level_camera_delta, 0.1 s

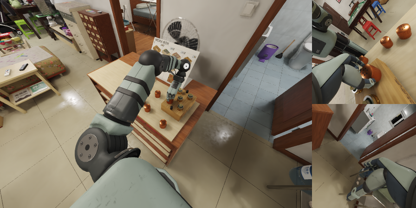R 534 330 -175, 1 100 0, 71 -1 70, 81, tips 13 -10 103, 18 89 104, 3 90 105, -11 90 102. L 90 496 437, 1 100 0, 54 -1 84, 25, tips 14 -13 104, 13 -65 105, 5 -37 56, -8 -35 49. Base. Head 43 52. Camera 617, 0 79 62, 100 0 0

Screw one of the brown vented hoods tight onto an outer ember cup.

R500500500 L500500500500499500499t500500500i500500500m500500500r500500500 B500500500
